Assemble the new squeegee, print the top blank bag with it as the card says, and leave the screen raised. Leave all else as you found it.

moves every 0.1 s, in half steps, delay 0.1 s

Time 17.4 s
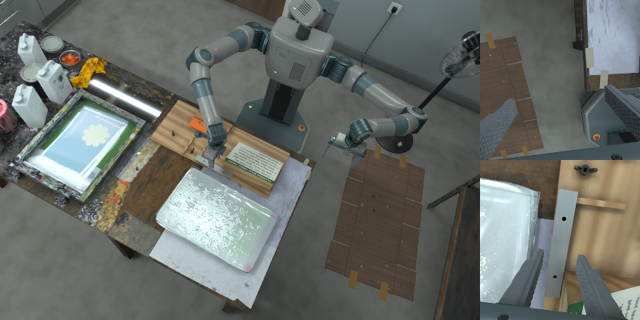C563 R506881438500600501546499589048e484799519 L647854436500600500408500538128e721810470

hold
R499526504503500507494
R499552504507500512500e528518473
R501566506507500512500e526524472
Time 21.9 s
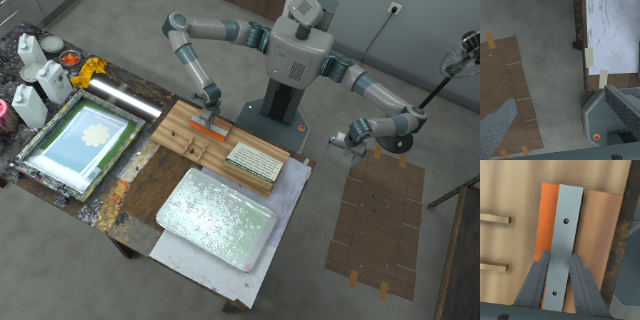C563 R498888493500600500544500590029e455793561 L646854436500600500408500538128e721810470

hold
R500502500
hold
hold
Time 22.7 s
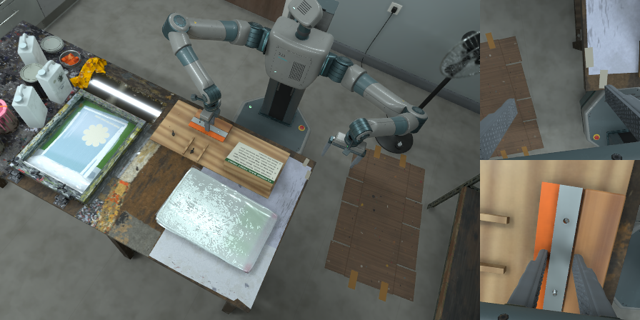C563 R498889493500600500544500590043e455794560 L646854436500600500408500538128e721810470

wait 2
R499486502
R498472499500496500477e505486503
R490460483500478500500e507488497
R480456465500454500500e508492488
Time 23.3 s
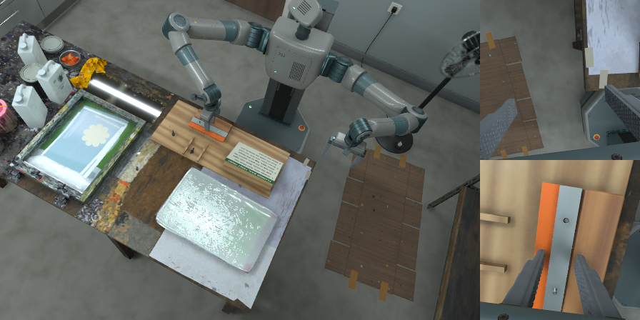C563 R498887492500600500542500591020e455792561 L646854436500600500408500538128e721810470

R466466443500424500500e508508474
R458478427500402500500e508520464
R453490417500390500500e510530454
R450490413497384501500
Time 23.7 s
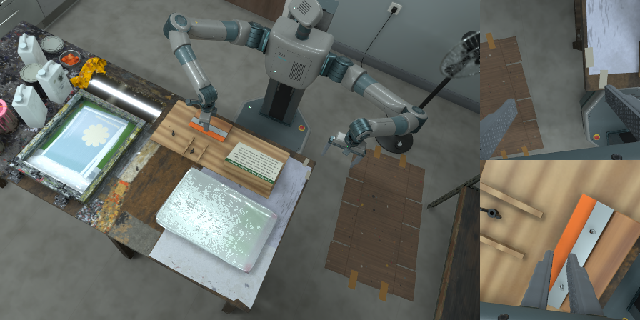C563 R492881482500600501498499600020e457794556 L646854436500600500408500538128e721810470

R450492413497384501500
R451492416497384501500
R450492417499386502500
R453492420499390502500
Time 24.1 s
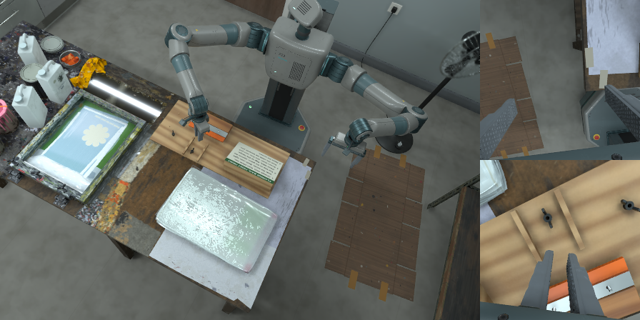C563 R484880467501600500435500576020e459800546 L646854436500600500408500538128e721810470

R466494443499420502500
hold
R495496494
hold
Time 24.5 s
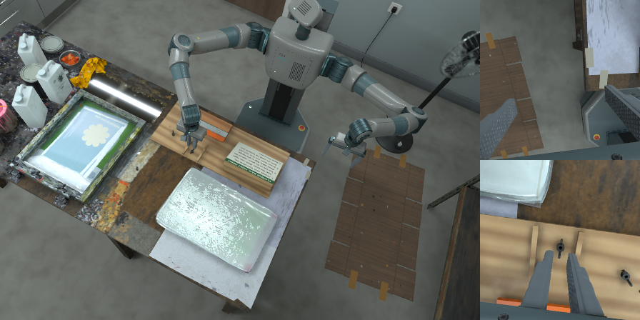C563 R479880458500600501409500542020e462803541 L646854436500600500408500538128e721810470

hold
R501526503498502499500e501510491
R501552503500504500500
R499566504500504500500
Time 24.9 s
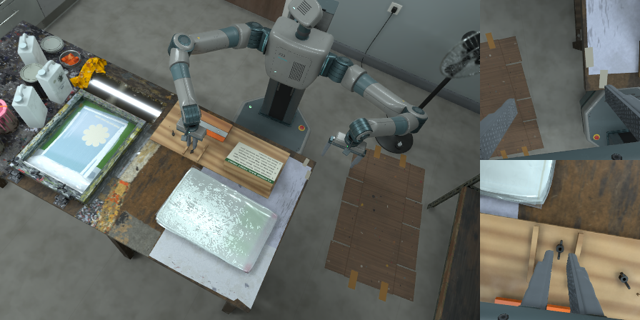C563 R479881458500600500409500542020e462804541 L646854436500600500408500538128e721810470

R501558503
R501538503
R501522503
R499510502
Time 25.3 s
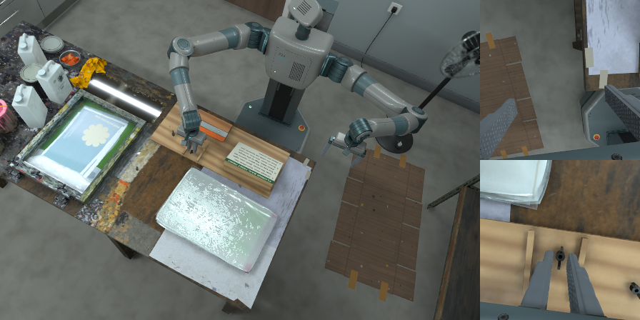C563 R479891458500600500410500544020e461808540 L646854436500600500408500538128e721810470

R499504502500500500480
hold
hold
hold
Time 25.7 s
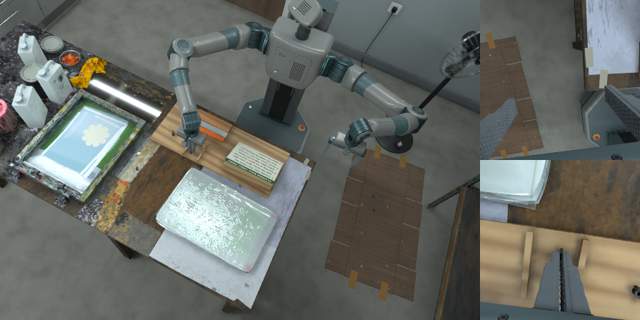C563 R479892458500600500410500544003e461809540 L646854436500600500408500538128e721810470

R501496503
R501484503
R501470503498498499500
R505454506498486499500
R510446510500466500500
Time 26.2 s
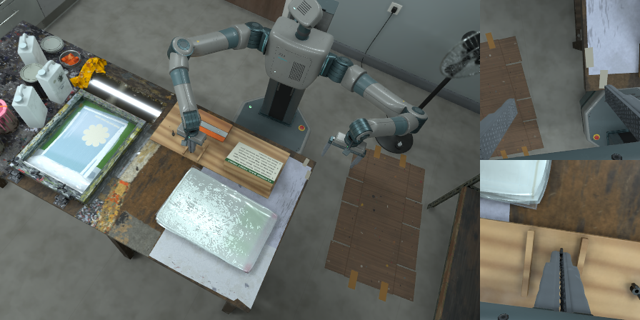C563 R479888458500600500409500542003e461807541 L646854436500600500408500538128e721810470

R520458516500436500500
R529476522500408500500
R534492525500392500500e495500507
R535496526500386500500
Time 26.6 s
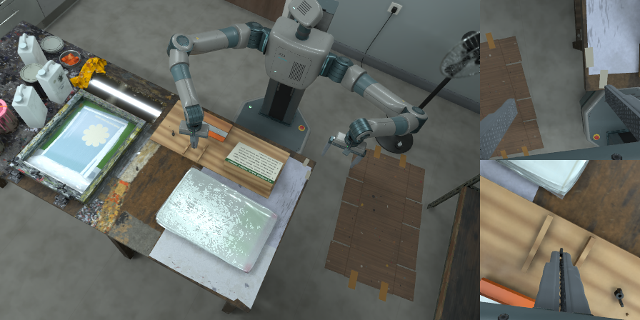C563 R483883461500600500400500496003e460805543 L646854436500600500408500538128e721810470

R534496528500384500500
R536496529501384498500
R536498529501384498500
R537498528503384499500
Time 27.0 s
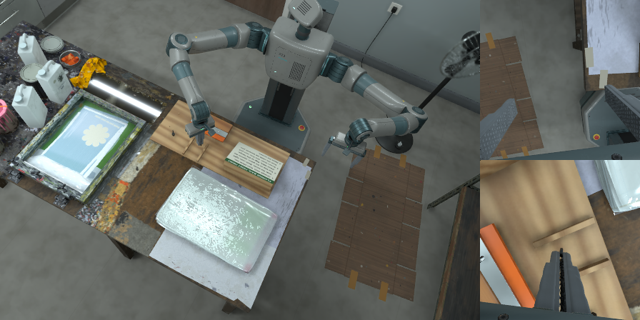C563 R489883465500600500426500433003e458807545 L646854436500600500408500538128e721810470

R535498526500382500500e496508502
R535496526500382500500e499502502
R534496528500384500500
R536496529500384500500
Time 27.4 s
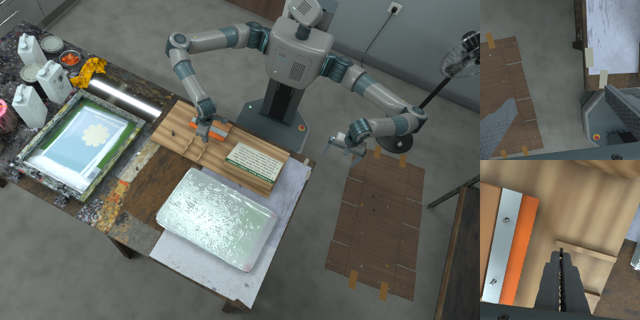C563 R495882470500600500487500401003e458807546 L646854436500600500408500538128e721810470

R536498529501384498500
R535496526501382498500
R535496526500382500500e499508497
R535496526500384500500e501506496
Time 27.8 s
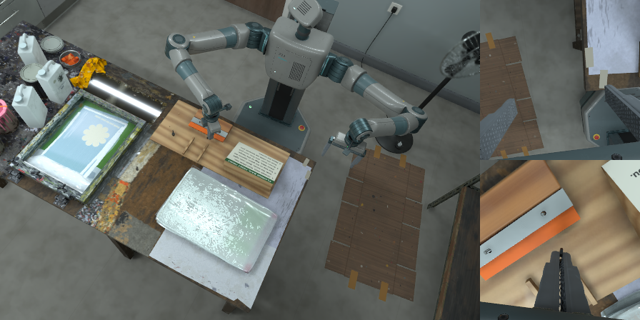C563 R501882474500600500554500416003e457809547 L646854436500600500408500538128e721810470

R537498528500384500500e501506496
R537498528500384500500e501508496
R534498528500384500500
R532496527500390500500
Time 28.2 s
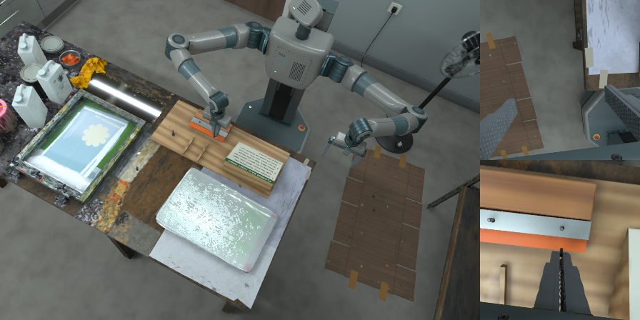C563 R508882479500600500595500469003e456810547 L646854436500600500408500538128e721810470

R523496520501422498500
hold
hold
R499498502500498500500
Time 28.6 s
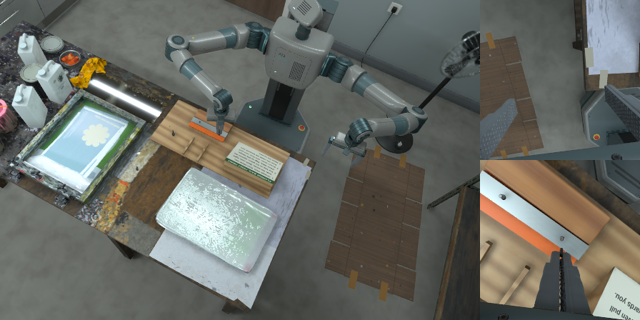C563 R511882481500600500600500503003e456811546 L646854436500600500408500538128e721810470

hold
R501498503
R501500513
R500504524
R499504533
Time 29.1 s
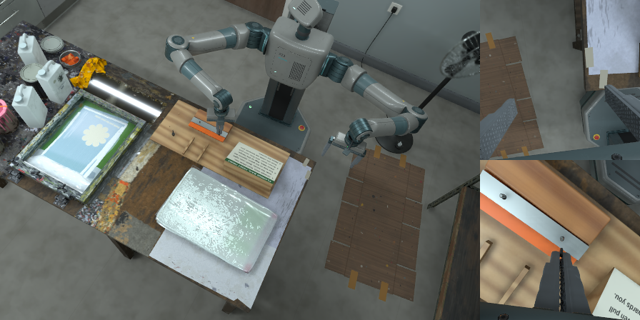C563 R511882482500600500600500504003e456812547 L646854436500600500408500538128e721810470

R498506535
R499506526
R500510514
R501512506
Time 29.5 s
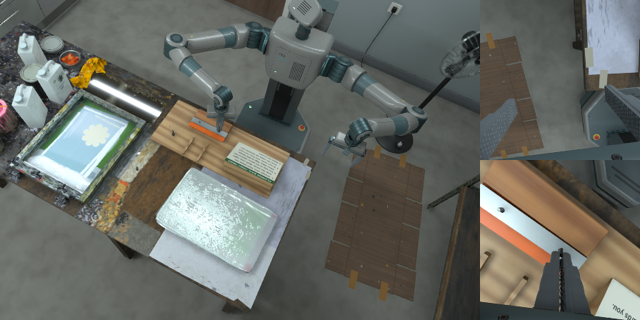C563 R510883487500600500600500503003e454813550 L646854436500600500408500538128e721810470

R499512502
R499512502
R499514502
R499516502
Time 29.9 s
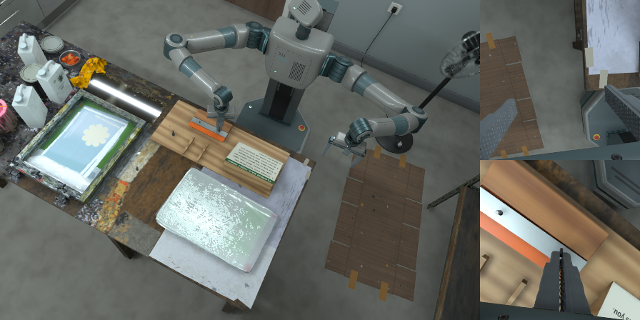C563 R510884487500600500600500503003e454813550 L647854436500600500408500538128e721810470

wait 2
R499512502
R499506502
R499502502
hold
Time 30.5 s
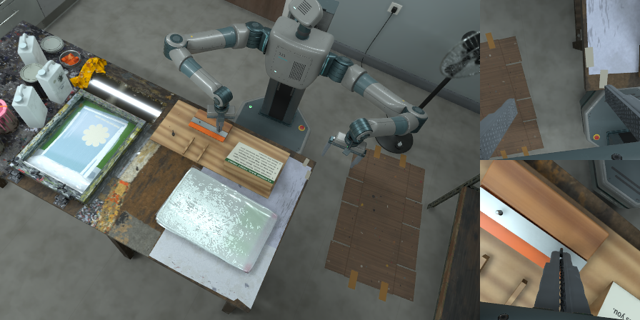C563 R510884487500600500600500503003e454813550 L646854436500600500408500538128e720810470

hold
R497502501
R498502503
hold
R499502504
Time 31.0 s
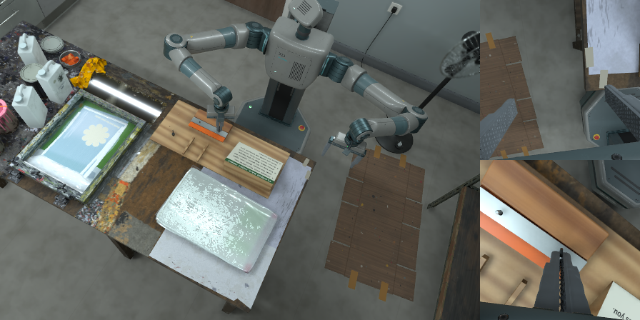C563 R510884487500600500600500503003e454813550 L646854436500600500408500538128e721810470

hold
R501504506
R502504504
hold
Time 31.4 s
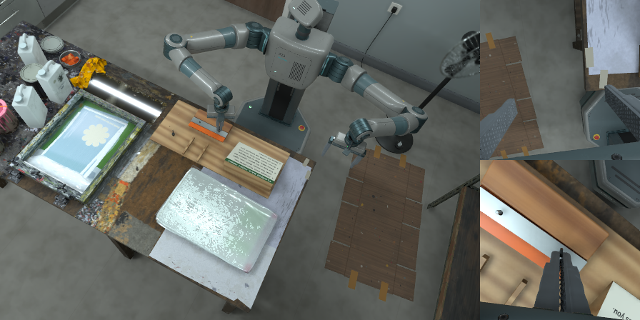C563 R510884487500600499600500503003e454813550 L646854436500600500408500538128e721810470

R503502502
R503504499
hold
R500502500
